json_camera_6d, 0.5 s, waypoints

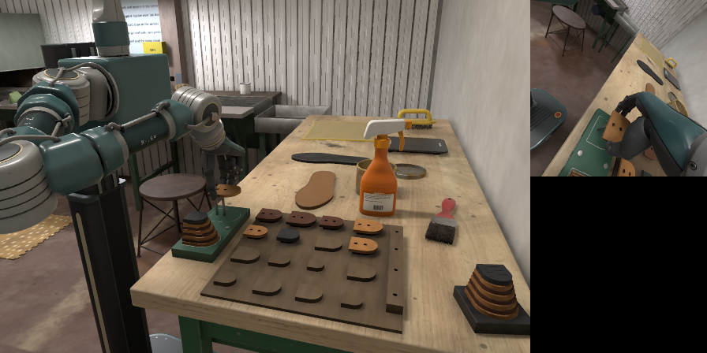R -99 25 876, 4 94 34, 32 -34 89, 55, tips 15 12 124, 23 82 126, 6 82 125, -10 43 56, -22 42 51. Camera 1314, -3 -94 -35
{"arm": {"position": [-0.099, 0.025, 0.876], "rotation": [-0.948, -0.075, 0.308, 0.315, -0.336, 0.888], "gripper": 0.055, "thumb": [0.015, 0.012, 0.124], "index": [0.023, 0.082, 0.126], "middle": [0.006, 0.082, 0.125], "ring": [-0.010, 0.043, 0.056], "little": [-0.022, 0.042, 0.051]}}

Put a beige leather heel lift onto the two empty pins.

{"arm": {"position": [-0.104, 0.029, 0.880], "rotation": [-0.949, -0.079, 0.306, 0.314, -0.336, 0.888], "gripper": 0.041, "thumb": [0.015, 0.024, 0.123], "index": [0.023, 0.075, 0.125], "middle": [0.006, 0.077, 0.124], "ring": [-0.010, 0.042, 0.056], "little": [-0.021, 0.042, 0.051]}}
